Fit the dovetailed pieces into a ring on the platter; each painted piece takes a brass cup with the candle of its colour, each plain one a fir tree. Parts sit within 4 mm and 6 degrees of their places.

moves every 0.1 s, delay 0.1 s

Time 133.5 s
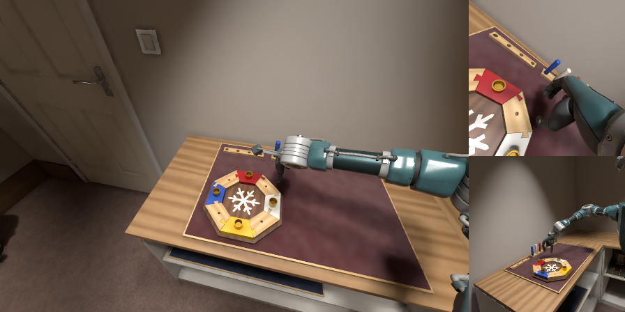C545 R539629360499600500522501598047t515516625i524577625m506578625r491540566l478539560e600558288

hold
hold
R503492501t500505500i500495500m500495500
R508484503
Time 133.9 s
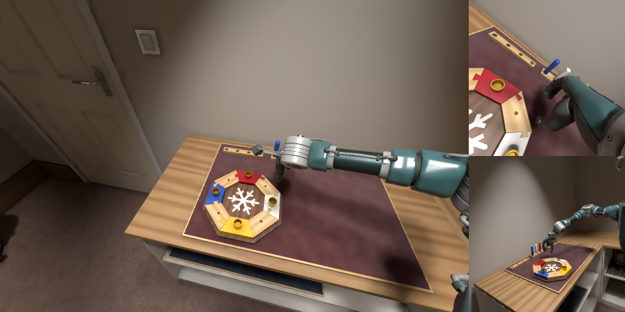C545 R539630360499600500522501598047t515516625i524577625m506578625r491540566l478539560e600558288

R522478509t500505500i500495500
R535477515i500499500m500499500
R548484521t500509498i499496499m500496499r500500498l500500498e514492483
R554493523t500502500i500499500m500499500r499500500l501500500
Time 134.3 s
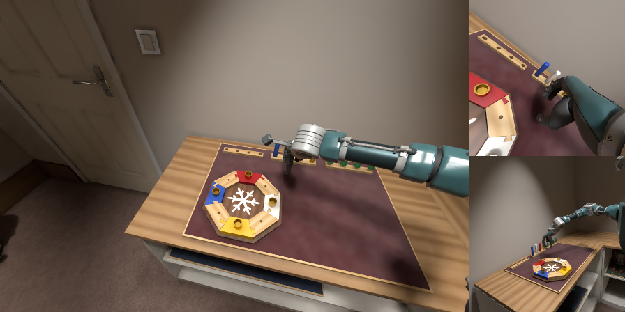C545 R548622364499600500522500598037t515521625i524572625m506573625r491540566l478539560e604555284

R557497525t500507498i500495499m500496499r500500499l501500499
R558498525t500497501i500501501m500500501r500500501l500500501
R558500525i500501500e503502496
R557502524t500496501
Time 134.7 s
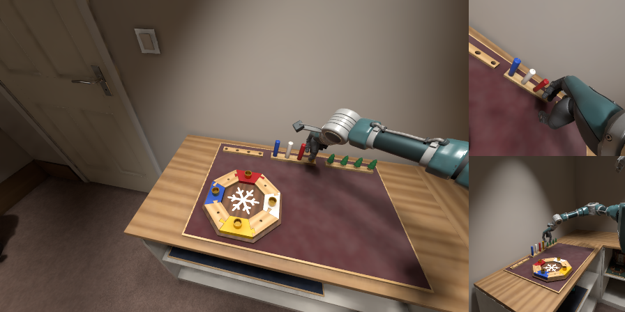C545 R572619375499600500522501598028t515526623i524569625m506570624r490540565l479539559e608554279

R551507522
R545514520
R534518515
R523518510
